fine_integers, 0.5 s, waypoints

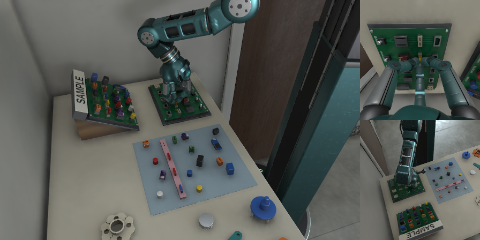R 339 -51 801, 1 -2 -100, 99 -16 2, 1, tips 0 -9 151, 8 5 152, -7 4 151. Base. Camera 275 686 1370, 5 -74 -67, -100 -6 0
33871,-5116,80095,23706,20194,-78,92,0,-874,15146,840,485,15189,-678,392,15119,0,0,0

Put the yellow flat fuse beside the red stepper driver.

33870,-5148,80225,23705,20192,-62,850,0,-1277,15113,1046,646,15171,-1025,576,15088,10,0,-4
